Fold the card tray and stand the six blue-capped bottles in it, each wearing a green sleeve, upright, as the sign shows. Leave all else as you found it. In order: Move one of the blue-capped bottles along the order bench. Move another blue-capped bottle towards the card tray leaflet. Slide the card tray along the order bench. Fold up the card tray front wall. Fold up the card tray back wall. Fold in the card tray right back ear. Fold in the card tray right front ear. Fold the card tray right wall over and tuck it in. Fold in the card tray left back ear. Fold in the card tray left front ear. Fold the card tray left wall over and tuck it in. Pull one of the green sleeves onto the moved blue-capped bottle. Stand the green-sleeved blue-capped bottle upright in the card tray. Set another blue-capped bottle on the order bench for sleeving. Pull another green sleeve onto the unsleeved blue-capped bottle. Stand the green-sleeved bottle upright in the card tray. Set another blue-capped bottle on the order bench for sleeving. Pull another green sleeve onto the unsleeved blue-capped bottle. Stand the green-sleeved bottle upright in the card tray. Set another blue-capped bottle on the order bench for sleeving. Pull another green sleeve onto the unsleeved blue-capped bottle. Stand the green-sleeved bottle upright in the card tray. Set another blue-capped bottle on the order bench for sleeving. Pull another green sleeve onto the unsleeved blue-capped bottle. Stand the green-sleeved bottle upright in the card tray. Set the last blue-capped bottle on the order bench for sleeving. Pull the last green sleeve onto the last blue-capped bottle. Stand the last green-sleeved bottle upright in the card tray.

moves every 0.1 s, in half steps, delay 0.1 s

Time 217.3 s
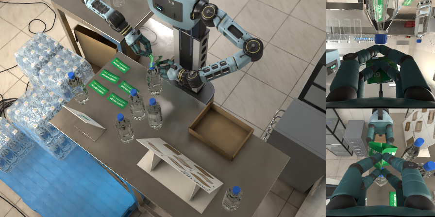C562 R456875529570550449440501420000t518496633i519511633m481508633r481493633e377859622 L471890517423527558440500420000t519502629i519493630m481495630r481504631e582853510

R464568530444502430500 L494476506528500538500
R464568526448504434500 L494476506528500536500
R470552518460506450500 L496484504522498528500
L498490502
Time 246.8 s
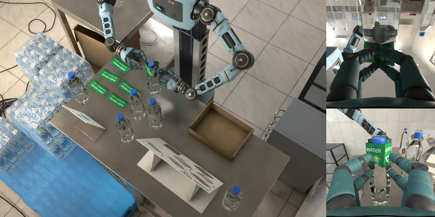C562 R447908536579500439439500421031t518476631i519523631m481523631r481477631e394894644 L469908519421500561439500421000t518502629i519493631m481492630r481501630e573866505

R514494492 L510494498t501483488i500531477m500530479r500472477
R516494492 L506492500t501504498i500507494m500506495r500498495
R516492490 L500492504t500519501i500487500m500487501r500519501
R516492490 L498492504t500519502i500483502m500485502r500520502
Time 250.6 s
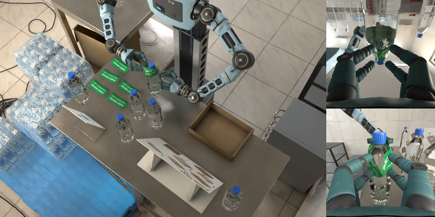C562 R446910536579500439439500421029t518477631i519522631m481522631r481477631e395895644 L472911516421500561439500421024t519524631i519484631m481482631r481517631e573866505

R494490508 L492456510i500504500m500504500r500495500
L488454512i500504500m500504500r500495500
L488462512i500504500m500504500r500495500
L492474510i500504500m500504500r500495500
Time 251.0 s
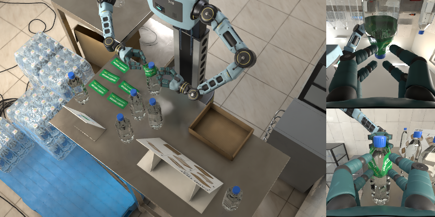C562 R445908537579500439439500421030t518477631i519523631m481523631r481477631e394893646 L471904517421500561439500421019t519524631i519489631m481487631r481510631e575863506

Li500504500m500504500r500495500
Li500504500m500504500r500495500
Li500504500m500504500
Li500504500m500504500
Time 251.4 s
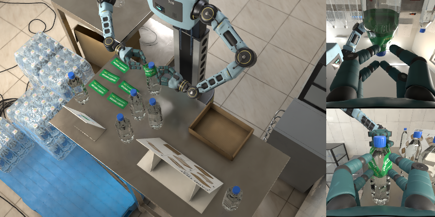C562 R445908537579500439439500421030t518477631i519523631m481523631r481477631e394893646 L470902517421500561439500421015t519524631i519493631m481491631r481506631e575862506

Li500501500m500503500r500499500
Lt500487496i500517491m500518491r500481490
Lt500496500i500501500m500504499r500498499
Lt500497501m500503500r500499500
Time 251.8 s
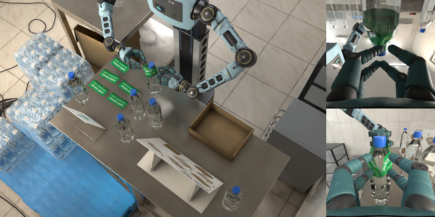C562 R445908537579500439439500421030t518477631i519523631m481523631r481477631e394894646 L470902517421500561439500421000t519516629i519502627m481493631r481505631e575862506

Lt500499502
hold
Lt500495500
Lt500495500
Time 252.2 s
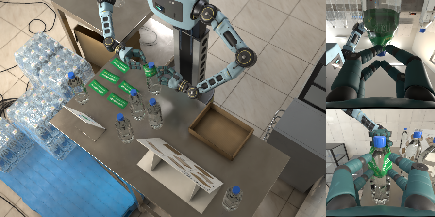C562 R445908537579500439439500421030t518477631i519523631m481523631r481477631e394894646 L470902517421500561439500421003t519516631i519497631m481493632r481507632e575862506

Lt499500500i500489501m500492499r500508499
Li500489500
Lt500502500
Lt500501500
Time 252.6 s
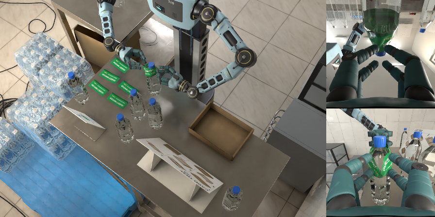C562 R445908537579500439439500421030t518477631i519523631m481523631r481477631e394894646 L470902517421500561439500421010t518515631i519488631m481487631r481512631e575862506

Li500498500
Lr500501500
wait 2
L486504512
L474510522
L472510524
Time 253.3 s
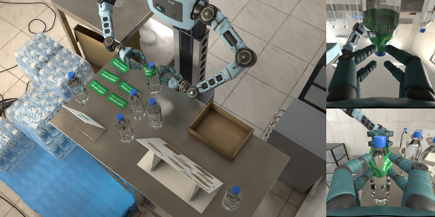C562 R445908537579500439439500421030t518477631i519523631m481523631r481477631e394893646 L470903518421500561439500421013t518515631i519485631m481485631r481515631e575862506

L480506520
L488502514
L492500510
L498504506
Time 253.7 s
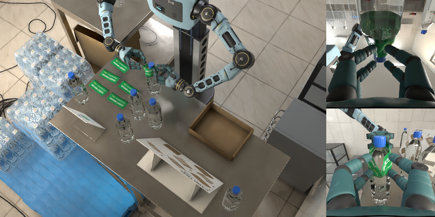C562 R445908537579500439439500421030t518477631i519523631m481523631r481477631e394893646 L466904520421500561439500421013t518515631i519485631m481485631r481515631e573864505

L502506502
L504510500
L504512498
L504512498
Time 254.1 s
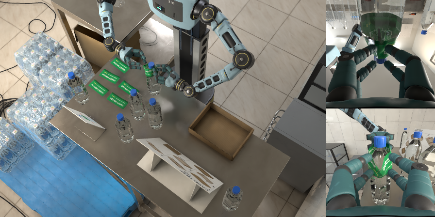C562 R445908537579500439439500421030t518477631i519523631m481523631r481477631e394894646 L466905521421500561439500421014t518515631i519485631m481485631r481515631e573865505

L504514498
L506514498
L506512498
L506512498
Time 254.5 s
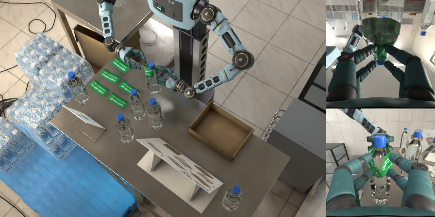C562 R445908537579500439439500421030t518477631i519523631m481523631r481477631e394894646 L467907520421500561439500421015t518515631i519484631m481485631r481515631e572865505

L504512498
L504512498
L504512498
Li500502500
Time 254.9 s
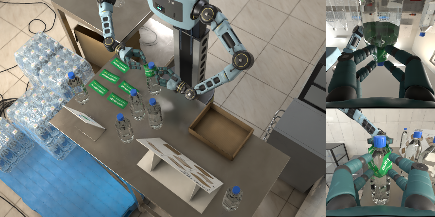C562 R445908537579500439439500421030t518477631i519523631m481523631r481477631e394894646 L468909519421500561439500421015t518515631i519484631m481485631r481515631e572866505

hold
hold
hold
hold
